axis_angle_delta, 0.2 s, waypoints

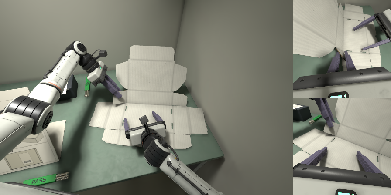R 484 103 19, 75 37 -54, 44 -90 0, 124. L 578 228 61, -4 -56 -83, -94 -25 22, 22. Base. Head 10 50. Camera 144 13 581, 64 11 -76, 17 -98 0

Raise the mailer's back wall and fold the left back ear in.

right position: -0.3 -0.5 -2.0; rotation: -0.34 0.94 -0.07 2.8
left position: -1.1 0.3 -0.6; rotation: 0.59 -0.45 0.67 10.9; gripper: 3.3
base: 0.0 0.0 0.0
head: -0.1 0.0
